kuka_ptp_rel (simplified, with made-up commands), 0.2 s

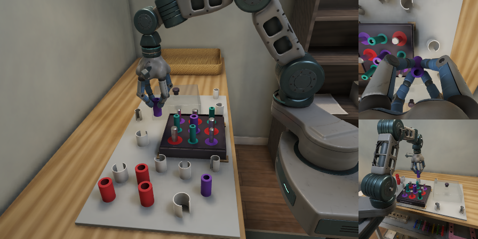R joints 68 -64 27 84 0 69 41, 554 -184 177, 1 0 -100, 71 -70 1, 24, tips 0 -23 157, 21 0 157, 0 20 157, -22 0 157. Torso joints 578. Base. Camera 370 536 552, 12 -84 -52, -99 -12 -4

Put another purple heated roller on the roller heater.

PTP_REL {A1 4.17, A2 -0.29, A3 -3.22, A4 3.78, A5 -0.01, A6 -0.56, A7 -3.87}
GRIP(9.7)
